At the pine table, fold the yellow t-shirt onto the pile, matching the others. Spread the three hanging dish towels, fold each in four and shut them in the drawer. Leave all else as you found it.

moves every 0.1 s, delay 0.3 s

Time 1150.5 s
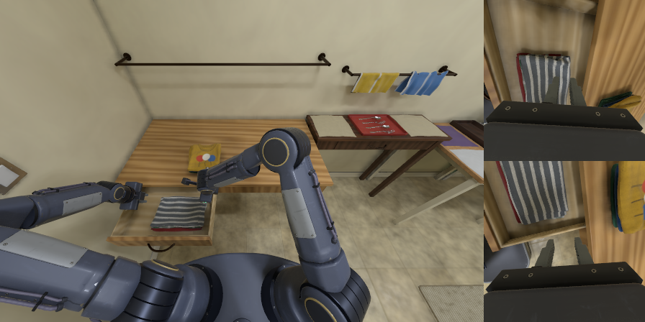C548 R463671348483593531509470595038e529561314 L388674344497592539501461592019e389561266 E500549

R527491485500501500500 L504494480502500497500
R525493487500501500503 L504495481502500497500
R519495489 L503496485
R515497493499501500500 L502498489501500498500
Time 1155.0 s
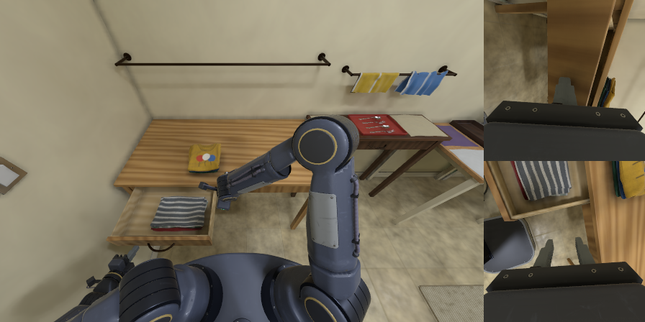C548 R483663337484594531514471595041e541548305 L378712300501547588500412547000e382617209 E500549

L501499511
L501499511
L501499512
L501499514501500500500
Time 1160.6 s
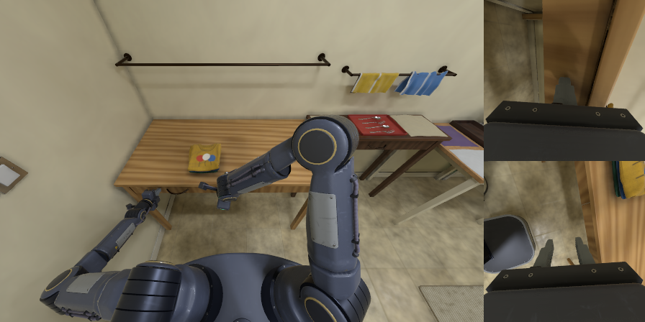C548 R483663337484594531514471595041e541548305 L378712380500545589500411545000e378651258 E500549

L500493475499500501510
L500492470498500500508
L501491469496500500517e501497469
L502490469495500500500e503498468
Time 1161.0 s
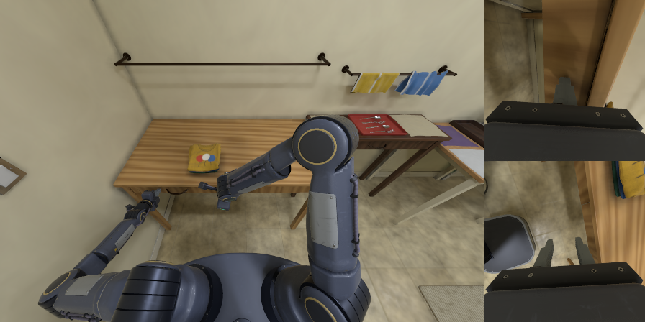C548 R483663337484594531514471595041e541548304 L378712377500545590500410545000e378651254 E500549

L503488469494501500521e504497469
L504486469494501500500e502492472
L504485471494500500512e500487475
L504485473493500500500e499485479
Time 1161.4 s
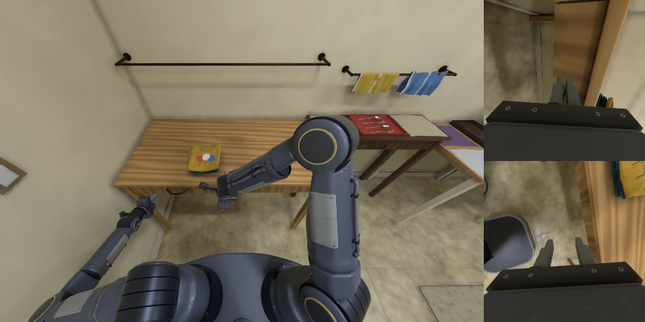C548 R483663337484594531514471595041e541548305 L378709365500549587500413549011e379651240 E500549

L504484475493500500510
L505482475492500500500
L506480477492500499510
L507479478491501499500
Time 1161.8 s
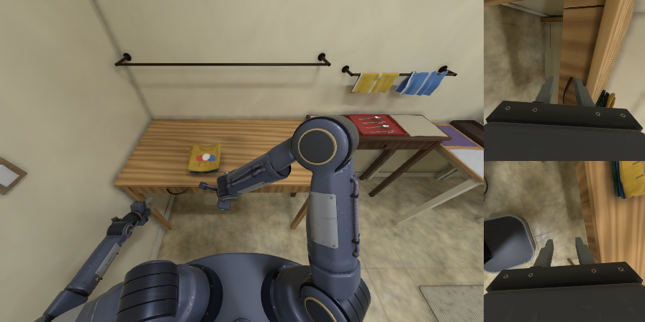C548 R483663337484594531514471595041e541548305 L379703353500557582500418557038e380647229 E500549

L507478479491501499511e494470492
L508475480491500499500e495469492
L508475481491500499507e496470493
L508476484492501499500e496470498
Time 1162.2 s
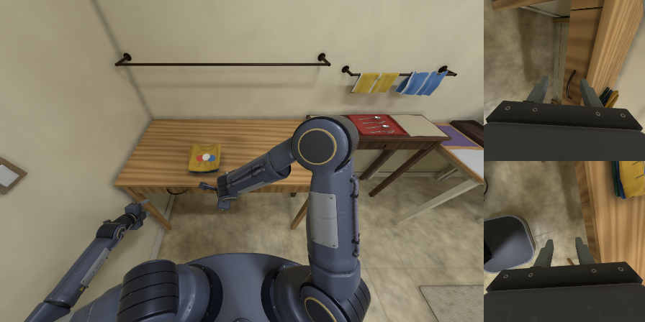C548 R483663337484594531514471595041e541548305 L381696343501566575499425566058e378637223 E500549

L508478487493501499504
L506482490495500499500
L505487493496500499500
L503493496
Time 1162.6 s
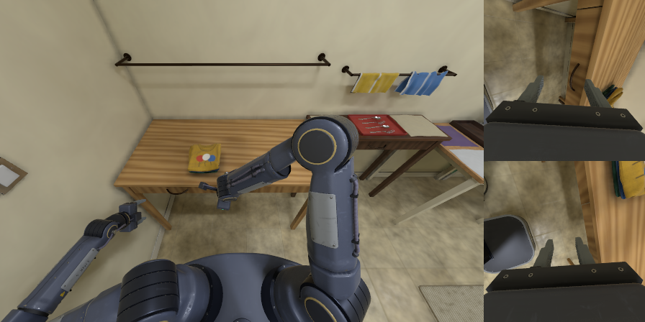C548 R483663337484594531514471595041e541548305 L384687336502574567499433574076e377625221 E500549

hold
hold
hold
hold
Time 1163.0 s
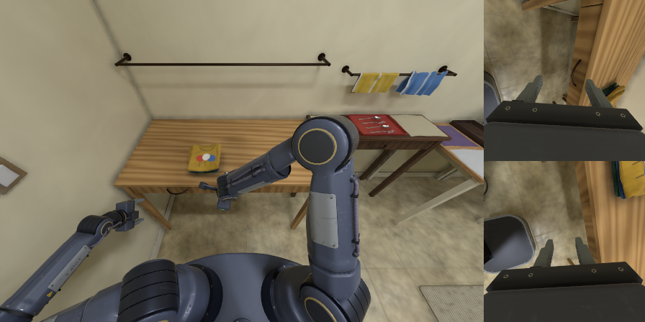C548 R483663337484594531514471595041e541548305 L386680333503579561498439579080e376617221 E500549

hold
hold
hold
hold
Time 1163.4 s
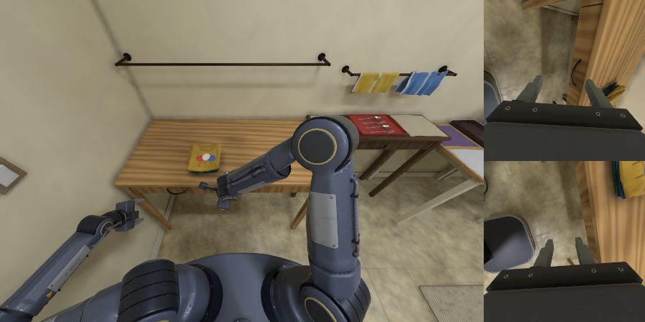C548 R483663337484594531514471595041e541548305 L386680333503579561498439579080e376617221 E500549

hold
hold
hold
hold
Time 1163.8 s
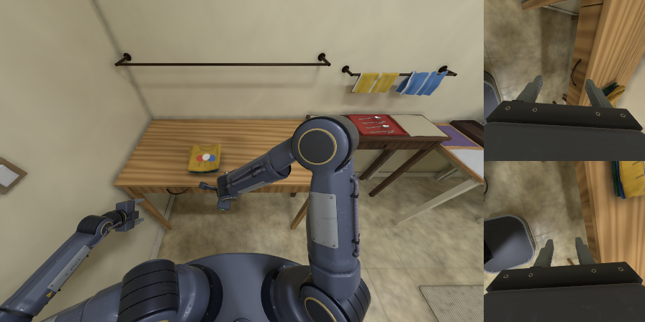C548 R483663337484594531514471595041e541548305 L386680333503579561498439579080e376617221 E500549

done
